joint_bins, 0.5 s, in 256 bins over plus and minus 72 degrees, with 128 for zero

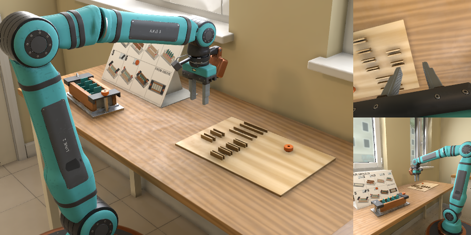R joints -11 -14 118 1 76 -5, 498 84 911, 0 1 -100, -27 96 1, 46. Camera -245 -1209 1561, 41 80 -43, 88 -47 -3

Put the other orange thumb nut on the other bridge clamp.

149 139 119 128 127 67 107
